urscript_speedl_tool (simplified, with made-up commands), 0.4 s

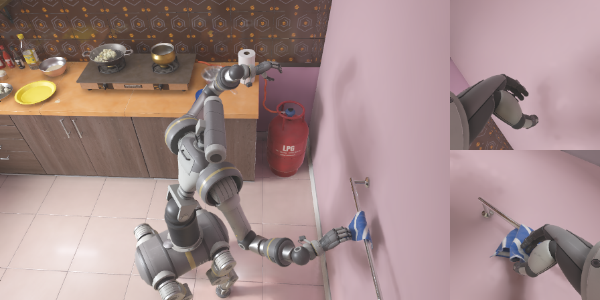R 435 1250 718, 90 35 25, 31 -93 17, 29, tips 12 18 104, 17 60 105, 3 60 106, -10 61 102, -23 63 92. L 209 932 1407, 72 67 18, -65 74 -16, 40, tips 13 -13 104, 18 -66 105, 3 -66 105, -11 -66 102, -23 -68 92. Camera 1421, -3 71 70, 100 4 0

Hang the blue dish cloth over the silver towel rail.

right: speedl(in_tool([-0.034, -0.036, -0.090, 0.00, 0.00, 0.00]), a=5)
right: rq_move(76)
right: set_thumb([0.000, -0.030, 0.000])
right: set_index([0.000, 0.030, 0.000])
right: set_middle([0.000, 0.032, -0.002])
right: set_ring([0.000, 0.032, 0.000])
right: set_little([0.000, 0.028, -0.002])
left: speedl(in_tool([0.000, 0.000, 0.000, 0.00, 0.00, 0.00]), a=5)
left: rq_move(129)
left: set_thumb([0.000, 0.000, 0.000])
left: set_index([0.000, 0.000, 0.000])
left: set_middle([0.000, 0.000, 0.000])
left: set_ring([0.000, 0.000, 0.000])
left: set_little([0.000, 0.000, 0.000])
